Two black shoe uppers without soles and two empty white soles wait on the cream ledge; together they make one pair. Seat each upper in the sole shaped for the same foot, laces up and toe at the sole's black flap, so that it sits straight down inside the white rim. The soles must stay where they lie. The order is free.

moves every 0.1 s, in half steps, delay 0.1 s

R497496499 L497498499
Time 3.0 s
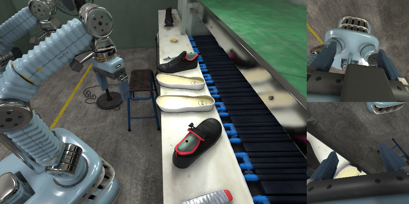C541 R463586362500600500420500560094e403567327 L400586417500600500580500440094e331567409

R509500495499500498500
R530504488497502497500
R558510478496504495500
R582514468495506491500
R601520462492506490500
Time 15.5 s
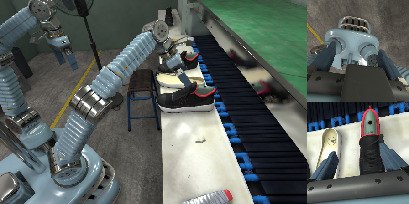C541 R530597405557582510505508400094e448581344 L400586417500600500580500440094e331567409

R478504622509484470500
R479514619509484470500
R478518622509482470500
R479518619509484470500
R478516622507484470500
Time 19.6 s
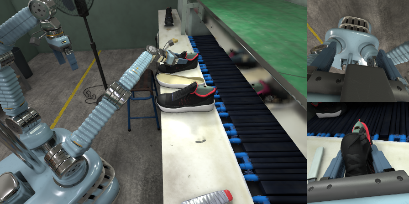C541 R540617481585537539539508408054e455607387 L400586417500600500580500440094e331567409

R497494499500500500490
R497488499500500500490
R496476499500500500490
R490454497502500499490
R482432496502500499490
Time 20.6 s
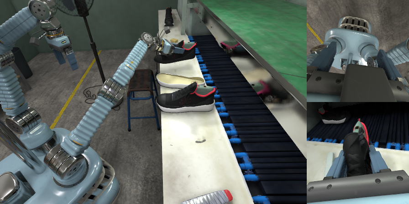C541 R535599479585537538538508408049e449604390 L400586417500600500580500440094e331567409

R495486497
hold
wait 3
R496492499
hold
hold
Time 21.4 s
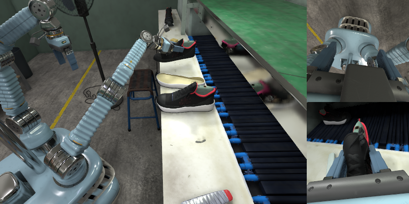C541 R534598479585537538538508408049e449604391 L400586417500600500580500440094e331567409

hold
R497492486500504500500
R498492469500510500500
R500492439499520498500e512468456
R501492415499528498500
R503492396499536498500
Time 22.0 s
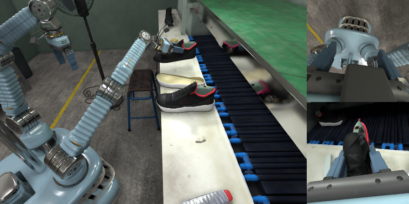C541 R535598472588537530530507405049e450598383 L400586417500600500580500440094e331567409

R500492388500538500500
R500494382498540501500
R500494388498538501500
R498494427500526500500
hold
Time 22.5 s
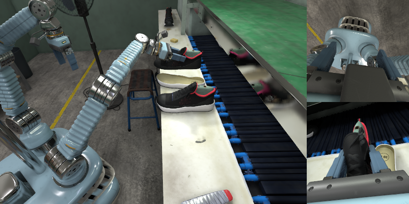C541 R535598444593537500497506400049e449590372 L400586417500600500580500440094e331567409

hold
hold
hold
R497494486497504499500
R497496473498508501500
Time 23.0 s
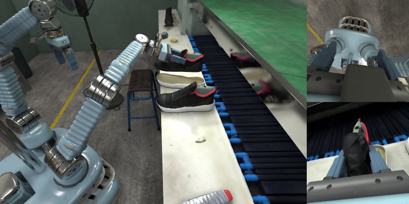C541 R535598443593537498495506400049e449590372 L400586417500600500580500440094e331567409

R500502462498510501500
R499508460498512501500
R500520468
R497528484498506501500
R497530492e513506494
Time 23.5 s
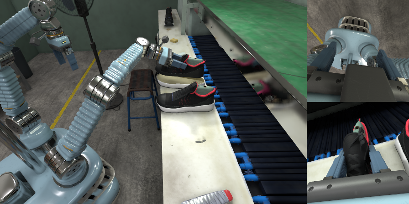C541 R536603435592538490488504401049e449588368 L400586417500600500580500440094e331567409

R499526498e513508496
R501524497e509506497
R504520499
R501514497
R501510497
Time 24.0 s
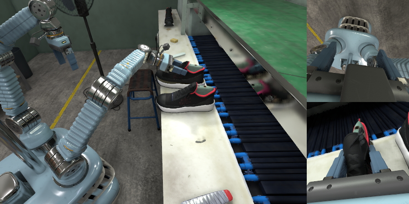C541 R537611435592538490487504401049e451589367 L400586417500600500580500440094e331567409

R497504499
R497500499
hold
hold
R497496499500500500527
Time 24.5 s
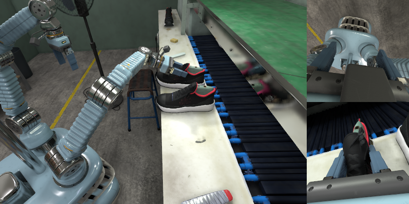C541 R537612435592538490487504401049e452589367 L400586417500600500580500440094e331567409

R498494501500500500533
hold
hold
hold
R496496499500500500512
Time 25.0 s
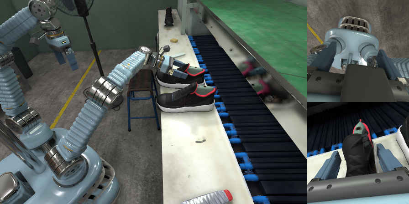C541 R537612435592538490487504401082e452589367 L400586417500600500580500440094e331567409

R485490499
R469484502
R443474507
R421468510
R399464513
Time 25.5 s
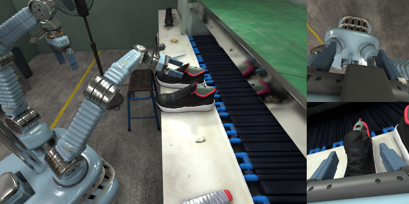C541 R527608436592538490487504401094e448586366 L400586417500600500580500440094e331567409

R389466516
R391472520
R400476521
R421484516
R449488511
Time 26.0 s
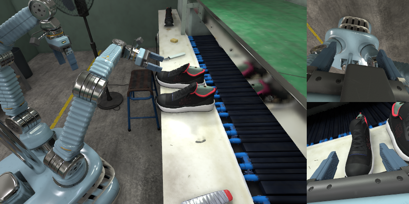C541 R503602441592538490488504401094e440581367 L400586417500600500580500440094e331567409

R474494505
hold
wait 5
R500498500
hold
hold
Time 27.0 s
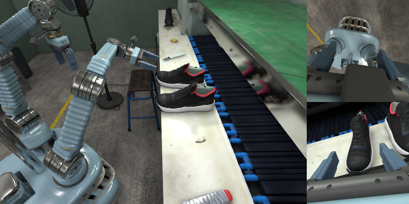C541 R500602441592538490487504401094e439581368 L400586417500600500580500440094e331567409

hold
hold
hold
hold
hold
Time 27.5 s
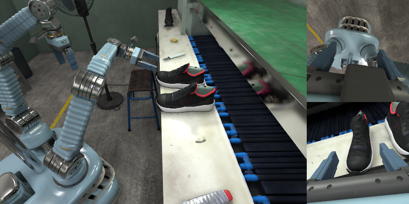C541 R500602441592538490487504401094e439581368 L400586417500600500580500440094e331567409

hold
R497496499
hold
hold
hold
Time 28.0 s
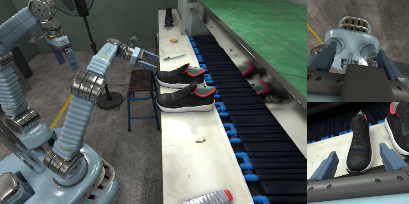C541 R500602441592538490487504401094e439581368 L400586417500600500580500440094e331567409

hold
hold
hold
hold
hold
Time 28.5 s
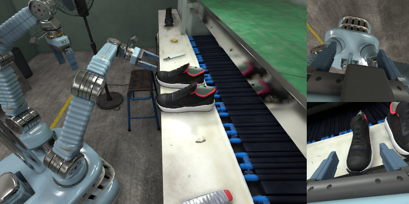C541 R500602441592538490487504401094e439581368 L400586417500600500580500440094e331567409

done
